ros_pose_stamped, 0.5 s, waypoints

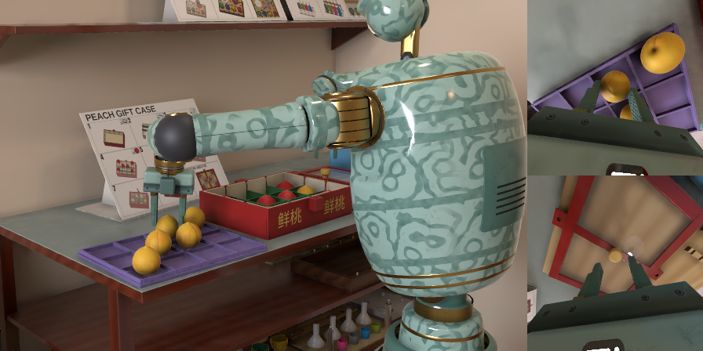R 626 -332 98, 0 0 -100, -71 -70 0, 46. L 519 350 52, 9 1 -100, -69 -72 -7, 50. Base. Camera -762 1310 523, 69 -69 -22, -70 -71 0
right_pose: {position: {x: 0.6261, y: -0.3321, z: 0.0979}, orientation: {x: -0.922, y: 0.388, z: -0.001, w: 0.000}}
right_gripper: {position: 0.0460}
left_pose: {position: {x: 0.5190, y: 0.3498, z: 0.0517}, orientation: {x: -0.927, y: 0.373, z: -0.042, w: 0.020}}
left_gripper: {position: 0.0496}
base: {forward: 0.0000, left: 0.0000, turn_left: 0.000}

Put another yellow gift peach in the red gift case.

left_pose: {position: {x: 0.5195, y: 0.3500, z: 0.0874}, orientation: {x: -0.927, y: 0.373, z: -0.042, w: 0.020}}
left_gripper: {position: 0.0459}
base: {forward: 0.0003, left: 0.0001, turn_left: 0.000}
